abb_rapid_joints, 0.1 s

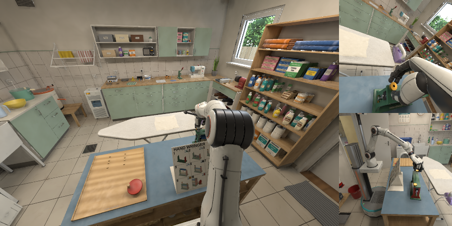R joints 21 23 95 -27 31 21, 703 -255 205, 0 0 -100, 82 -57 0, 21, tips 12 47 176, 42 84 177, 16 93 177, -14 59 88, -31 58 79. Torso joints 587. Base. Camera 30 136 816, 83 -18 -53, -21 -98 0
MoveAbsJ [20.6,23.3,95.0,-27.4,31.1,21.2], vmax, fine, tool0;
g_MoveTo 20.6;
Set_thumb [12.0,46.5,176.2];
Set_index [42.0,83.6,177.1];
Set_middle [16.3,93.4,176.7];
Set_ring [-14.3,59.0,88.1];
Set_little [-31.1,58.1,79.3];
Set_torso [587.3];
Set_base [0.0,0.0,0.0];

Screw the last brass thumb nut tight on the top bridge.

MoveAbsJ [20.6,23.3,95.0,-27.5,31.2,21.3], vmax, fine, tool0;
g_MoveTo 3.9;
Set_thumb [17.0,55.8,174.8];
Set_index [38.4,79.0,176.5];
Set_middle [15.7,87.0,175.8];
Set_ring [-14.4,58.9,87.5];
Set_little [-30.7,58.2,79.3];
Set_base [0.1,0.1,0.0];
